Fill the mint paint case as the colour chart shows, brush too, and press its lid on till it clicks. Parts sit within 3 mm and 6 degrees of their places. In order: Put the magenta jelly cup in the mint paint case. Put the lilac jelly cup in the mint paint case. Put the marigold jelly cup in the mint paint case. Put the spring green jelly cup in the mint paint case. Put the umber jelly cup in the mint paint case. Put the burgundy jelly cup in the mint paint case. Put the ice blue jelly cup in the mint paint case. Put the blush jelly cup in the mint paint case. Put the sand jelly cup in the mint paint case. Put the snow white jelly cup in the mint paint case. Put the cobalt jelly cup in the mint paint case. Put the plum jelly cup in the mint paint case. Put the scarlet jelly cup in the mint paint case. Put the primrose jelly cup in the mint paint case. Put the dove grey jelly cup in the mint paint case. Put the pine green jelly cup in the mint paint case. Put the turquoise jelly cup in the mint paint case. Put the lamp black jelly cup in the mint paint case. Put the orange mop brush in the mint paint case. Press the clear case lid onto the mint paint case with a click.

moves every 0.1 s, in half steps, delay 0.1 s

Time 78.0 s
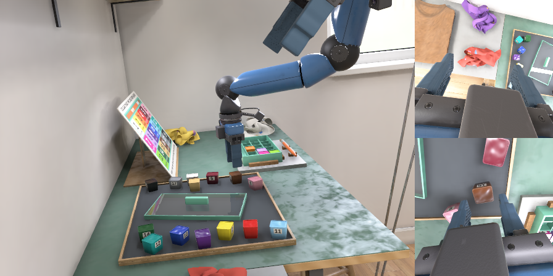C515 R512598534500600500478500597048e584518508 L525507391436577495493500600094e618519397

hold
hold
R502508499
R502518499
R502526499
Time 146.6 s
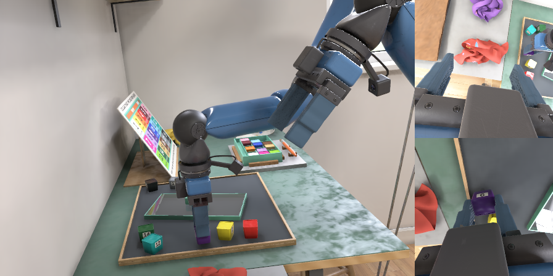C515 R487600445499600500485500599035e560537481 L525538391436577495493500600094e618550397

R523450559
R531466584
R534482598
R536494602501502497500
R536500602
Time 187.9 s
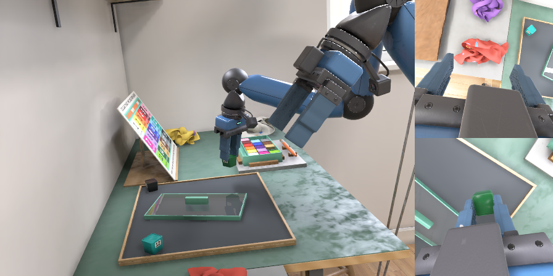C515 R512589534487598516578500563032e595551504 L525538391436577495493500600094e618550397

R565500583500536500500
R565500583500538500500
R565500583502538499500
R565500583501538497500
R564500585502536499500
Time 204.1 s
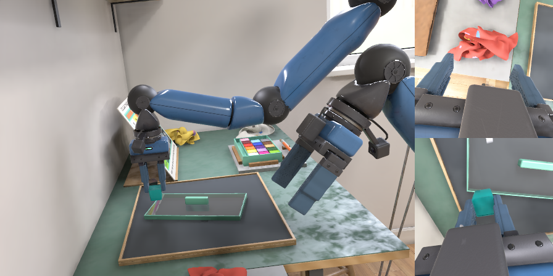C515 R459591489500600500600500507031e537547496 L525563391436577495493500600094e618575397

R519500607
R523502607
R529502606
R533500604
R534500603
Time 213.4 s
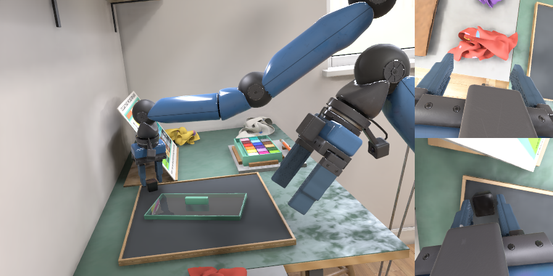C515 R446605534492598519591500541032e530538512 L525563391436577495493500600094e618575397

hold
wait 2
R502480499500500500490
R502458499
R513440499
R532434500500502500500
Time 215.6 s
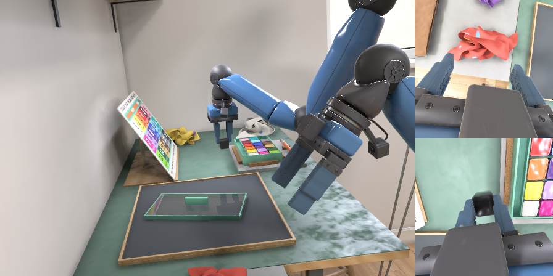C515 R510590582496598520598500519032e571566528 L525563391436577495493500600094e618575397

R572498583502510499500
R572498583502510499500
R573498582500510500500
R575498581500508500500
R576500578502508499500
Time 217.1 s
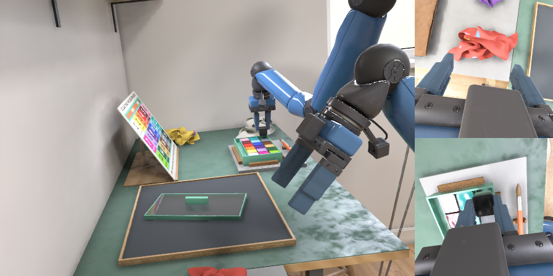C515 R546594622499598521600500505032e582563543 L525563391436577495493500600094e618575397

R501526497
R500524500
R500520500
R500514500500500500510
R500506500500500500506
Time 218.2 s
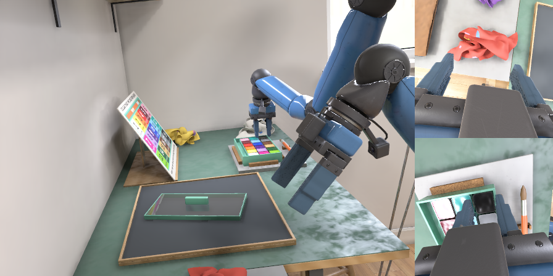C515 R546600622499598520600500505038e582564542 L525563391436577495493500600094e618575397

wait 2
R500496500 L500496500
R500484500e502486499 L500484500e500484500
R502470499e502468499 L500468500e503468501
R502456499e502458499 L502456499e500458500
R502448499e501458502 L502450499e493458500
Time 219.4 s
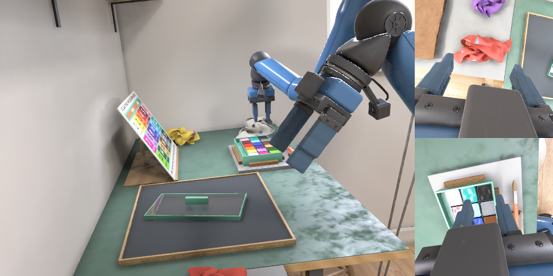C515 R546582622499598520600500505038e582546543 L525545391436577495493500600094e616558397

R502464499e502462499 L500464500e504460500
R500472500e502462496 L500472500e512462500
R500486500e502476496 L500486500e512476500
hold
R500500500
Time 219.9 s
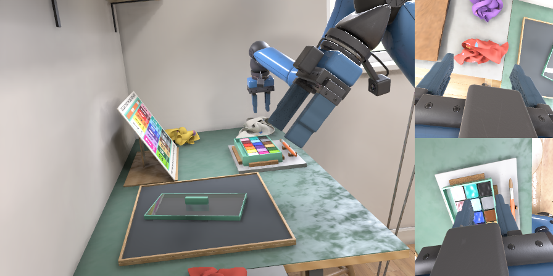C515 R546575622499598520600500505038e582539542 L525538391436577495493500600094e618550397

L500498500
hold
hold
R507504492
R514510480
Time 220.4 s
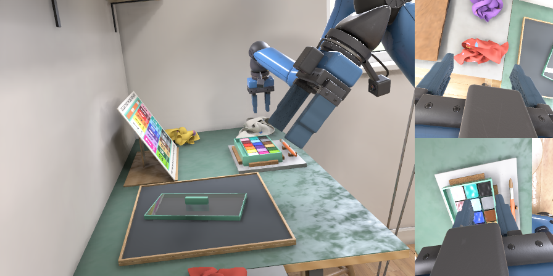C515 R546575622499598520600500505038e583539542 L525538391436577495493500600094e618550397

R526522462496500500500
R537532444488498500497
R545538434486498499500
R549540430486500499500
R545544430486500499500
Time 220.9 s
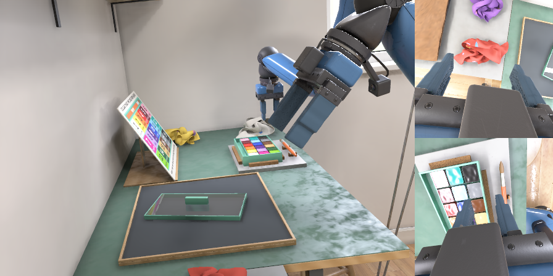C515 R555583608499599512600500506038e590546530 L525538391436577495493500600094e618550397

R542546436486500499500
R533548449488500500500
R523548464490500499500
R515540478
R508528490
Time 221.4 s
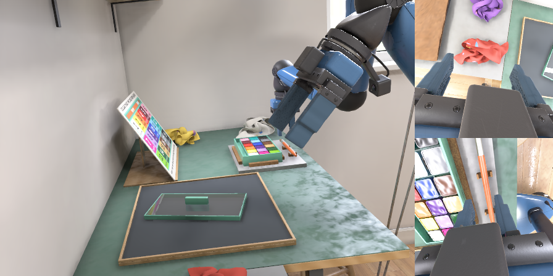C515 R565596594500600501600500506035e596549520 L525538391436577495493500600094e618550397

R502516496498500501500
hold
hold
hold
hold
R502510499
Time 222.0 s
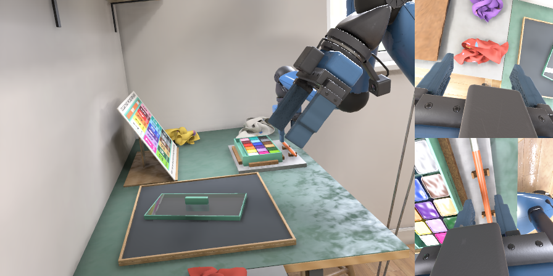C515 R565599593499600500600501506035e596549520 L525538391436577495493500600094e618550397

R503522501
R503528501
R500530500
R502524499
R502516499
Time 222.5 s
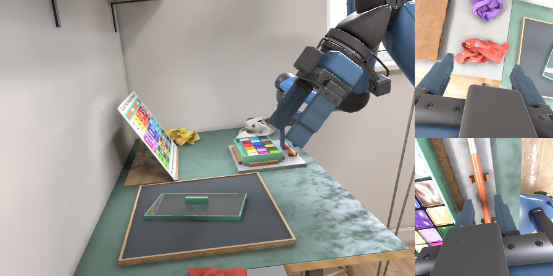C515 R566607593499600500600501506035e596549519 L525538391436577495493500600094e618550397

R500508500
hold
hold
R500498500500500500466
hold
R500500500
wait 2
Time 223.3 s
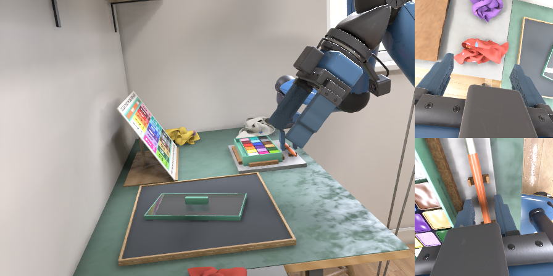C515 R566608593499600500600501506025e596549519 L525538391436577495493500600094e618550397

hold
hold
hold
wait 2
R500482500
R500464500
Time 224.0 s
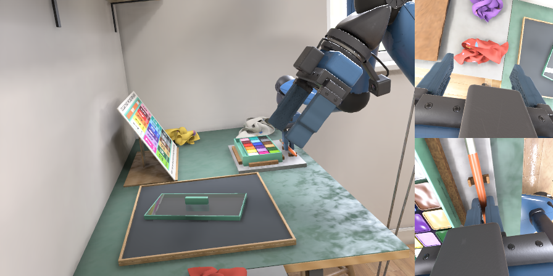C515 R566606593499600500600501506011e596549519 L525538391436577495493500600094e618550397

R493452500
R480448498
R461454497
R441464498499500498500
R419476496
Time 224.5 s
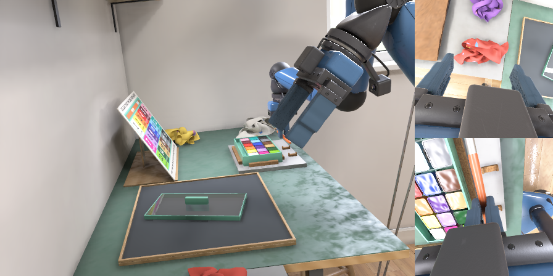C515 R557594593500600500600500506011e593548522 L525538391436577495493500600094e618550397

R405486495
R399494494
R397500495
R406506494
R421510495
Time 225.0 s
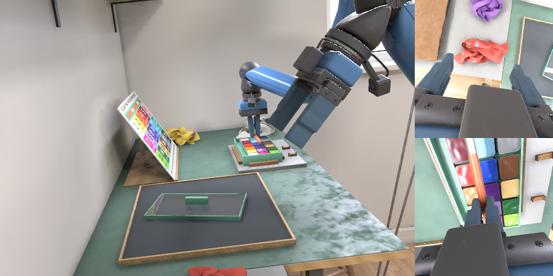C515 R530593591501600500600499506011e580544530 L525538391436577495493500600094e618550397

R448518498
R474522499
R492514498
hold
hold
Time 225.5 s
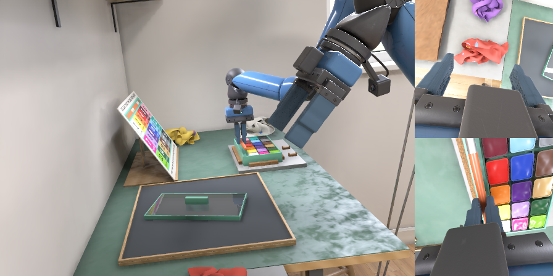C515 R522597591500600500600500506011e576542532 L525538391436577495493500600094e618550397

hold
R501510502
R501520502500502500500
R501520502
R503514501
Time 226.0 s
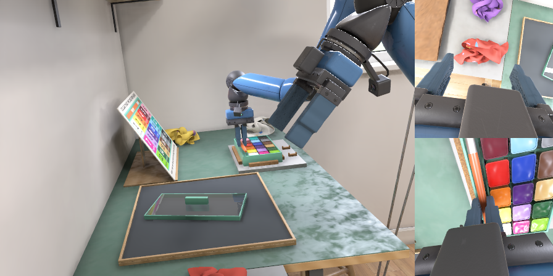C515 R523600591500600500600500505011e576542532 L525538391436577495493500600094e618550397

R502506499
R500502500500500500510
R500500500500500500507
hold
hold
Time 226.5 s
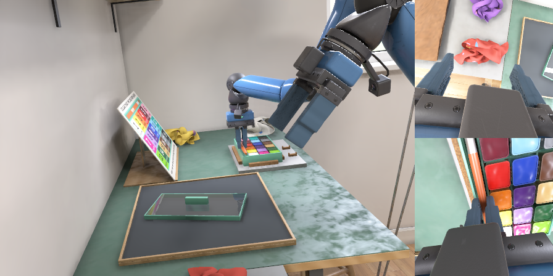C515 R523601591500600500600500505018e576542532 L525538391436577495493500600094e618550397

hold
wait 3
R499482498
R498464492500498500500
R486458469500492500500
R476462442500486500517
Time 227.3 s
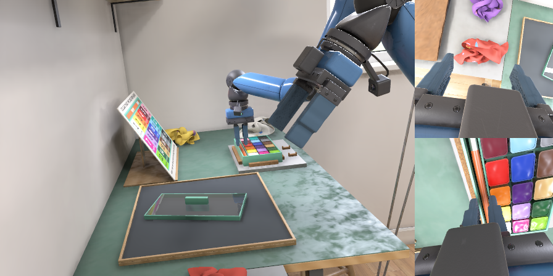C515 R522596589500600500600500507018e577542530 L525538391436577495493500600094e618550397

R468476421500476500500
R464490410500468500500
R463498408500464500500
R463500413500462500500
R463500413500462500500
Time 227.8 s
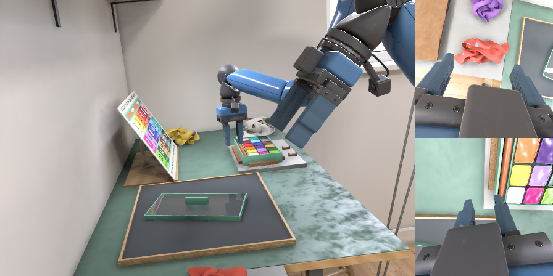C515 R513591566500600501594500534035e577546520 L525538391436577495493500600094e618550397

R463500413497464499500
R463500413497464499500
R463500413500462500500
R464500410500462500500
R464498410498462501500
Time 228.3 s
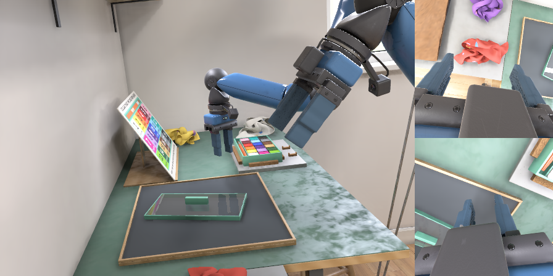C515 R503592542500600501576499565035e575546512 L525538391436577495493500600094e618550397

R463498413498462501500
R463500413498464501500
R463500413498464501500
R463500413500462500500
R462500411500462500500
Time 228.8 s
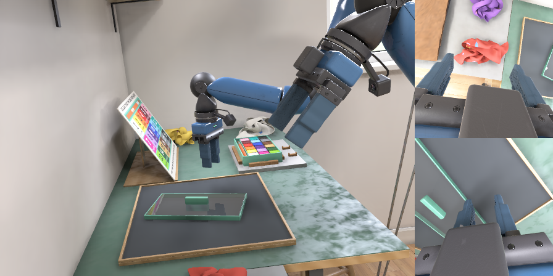C515 R492592517500600501548500588035e570545506 L525538391436577495493500600094e618550397

R462500411498464501500
R465508416498472501500
R471516427500480500500
R480522449500488500500
R490524476
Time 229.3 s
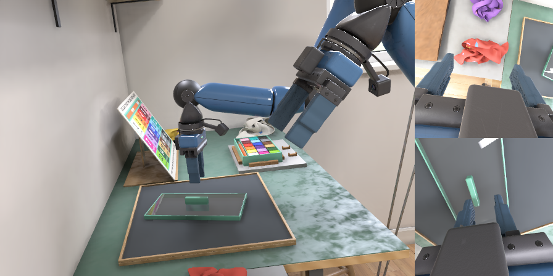C515 R483594495500600501522499598035e562541499 L525538391436577495493500600094e618550397

R496514493
hold
hold
hold
R503514501
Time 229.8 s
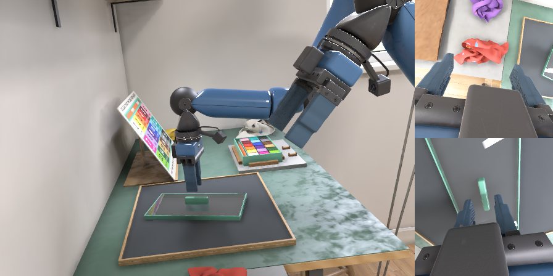C515 R482597493500600501522499598035e562541499 L525538391436577495493500600094e618550397

R504528500
R504538500
R503540501
R501532502
R500520500
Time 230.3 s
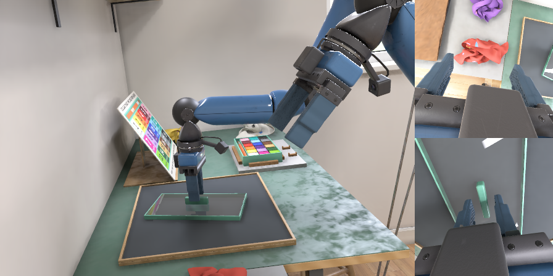C515 R483606493500600501522499598035e562541499 L525538391436577495493500600094e618550397

R500508500
R500502500
hold
R500500500500500500466
hold
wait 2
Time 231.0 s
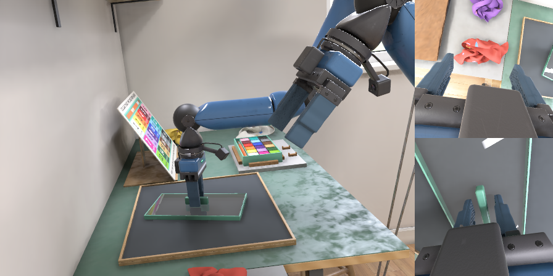C515 R483608493500600501522499598034e562541499 L525538391436577495493500600094e618550397

hold
hold
hold
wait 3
R500482500
R501462502
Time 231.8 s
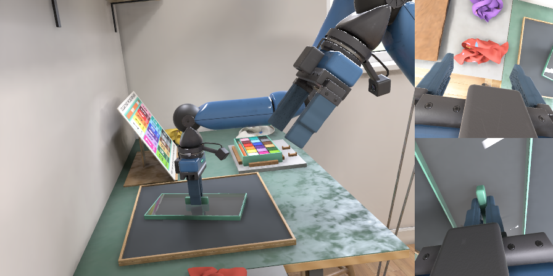C515 R483607493500600501522499598012e563541499 L525538391436577495493500600094e618550397

R507444512500502500500
R516434528500506500500
R529444553500516500500
R540462576499524498500
R545478589499530498500
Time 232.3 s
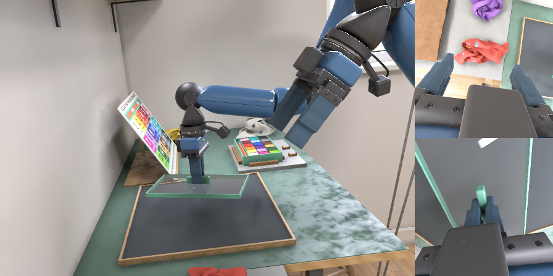C515 R488593502500600500530500595012e568544503 L525538391436577495493500600094e618550397

R547490593500534500500
R548496590500536500500
R548498590502538499500
R548500590502538499500
R548500590502536499500
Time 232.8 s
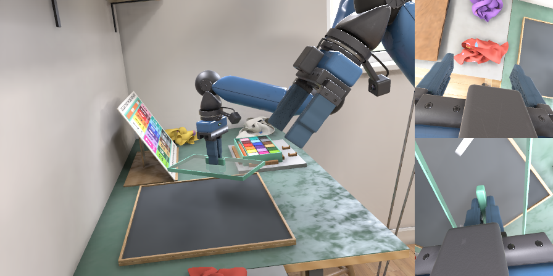C515 R500591527500600500560500580012e578547509 L525538391436577495493500600094e618550397

R546498591500536500500
R548500590500536500500
R548500590502536499500
R546498591502536499500
R546498591502536499500
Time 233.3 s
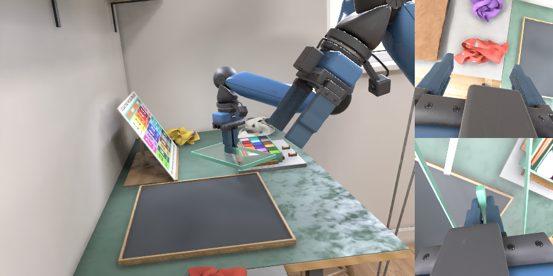C515 R513591552500600500584500555012e582548515 L525538391436577495493500600094e618550397

R546498591502536499500
R546498591500536500500
R548498590500536500500
R548498590502534499500
R547500588502532499500
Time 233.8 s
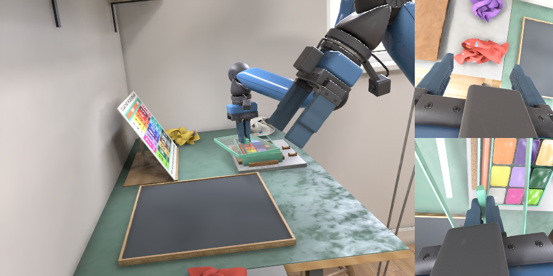C515 R526591578500600499597500522012e582546524 L525538391436577495493500600094e618550397

R543502581503524501500
R537506571501516502500
R524512549500508500500
R512516525
R505510509
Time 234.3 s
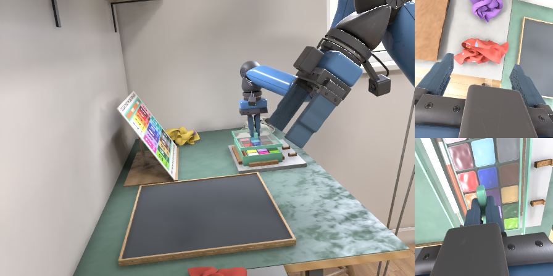C515 R536593596500600499600500506012e582543532 L525538391436577495493500600094e618550397

hold
hold
hold
R499508498
R499516498
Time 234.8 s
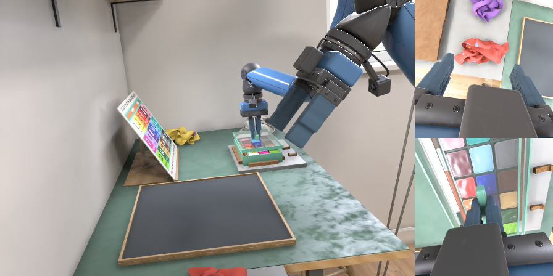C515 R536594597500600500600500506012e582544532 L525538391436577495493500600094e618550397

R499520498
R499520498
R499516498
R502510499
R502504499
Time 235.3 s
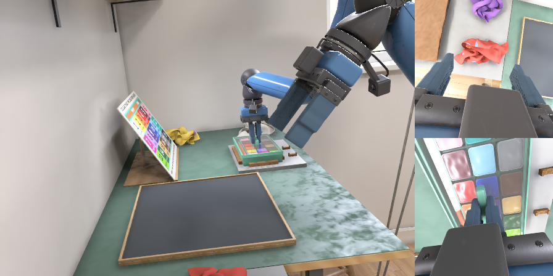C515 R536599596500600500600500506012e582544531 L525538391436577495493500600094e618550397

R502506499500500500500
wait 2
R500510500
R500516500
R500522500
R500528500
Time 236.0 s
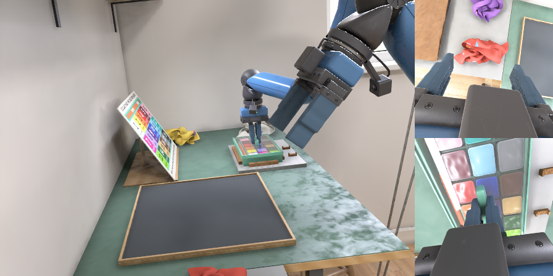C515 R536599596500600500600500506012e582543532 L525538390436577495493500600094e618550397

hold
hold
hold
R502518499
R502510499
R502502499
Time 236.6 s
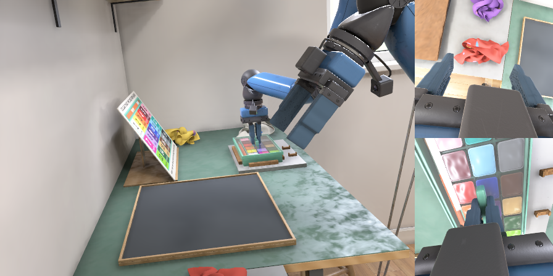C515 R536600596500600501600500506012e582544531 L525538390436577495493500600094e618550397

R502494499
hold
hold
hold
R500496500
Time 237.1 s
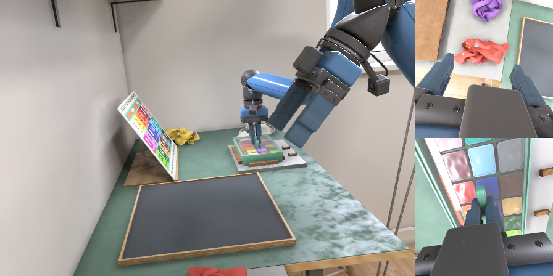C515 R536600596500600501600500506011e583544531 L524538391436577495493500600094e618550397

R500498500499500498525
R500500500
hold
hold
R502500499
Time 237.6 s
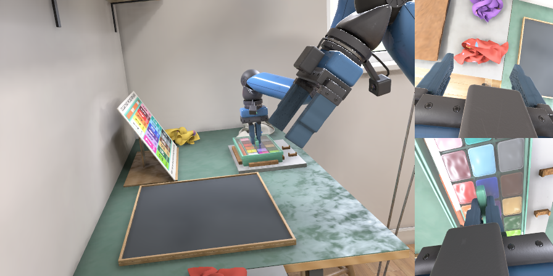C515 R536600596500600500600500506024e582544531 L525538391436577495493500600094e618550397

hold
R502496499
R500480500
R500464500
R502452496501500502500
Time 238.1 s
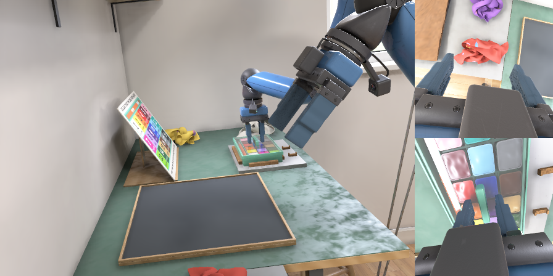C515 R536597596500600500600500506036e582544532 L525538391436577495493500600094e618550397

R507446489504500502500
R516446477507500505500
R524450465512500509500
R535454449515500510500
R544458437516500512500
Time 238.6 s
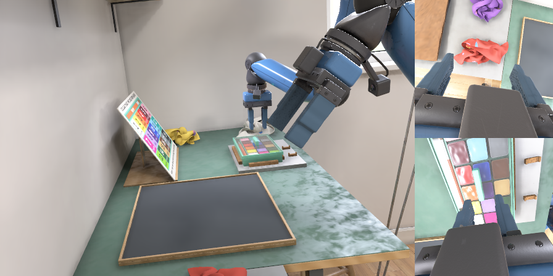C515 R540582590495600508600505506036e589548521 L525538391436577495493500600094e618550397

R548466432516500512500
R548474435515500510500
R535484452508500507500
R523492468504500502500
R512498484
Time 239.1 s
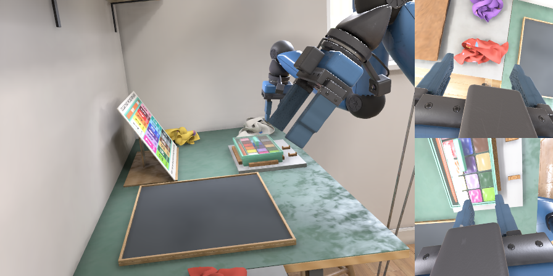C515 R552574574486597520599513507036e603551503 L525538390436577495493500600094e618550397

R502500496
hold
hold
hold
hold
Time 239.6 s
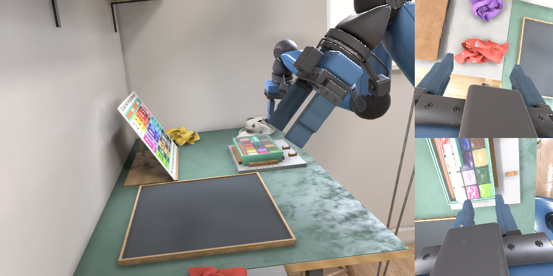C515 R552574573486597520599512507036e603551503 L525538391436577495493500600094e618550397

hold
hold
hold
hold
hold
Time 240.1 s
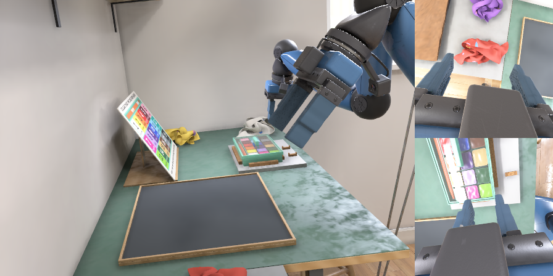C515 R552574573486597520599512507036e603551503 L525538391436577495493500600094e618550397

hold
hold
hold
hold
hold
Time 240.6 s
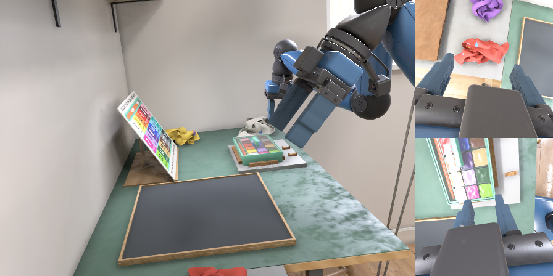C515 R552574573486597520599512507036e603551503 L525538391436577495493500600094e618550397

done
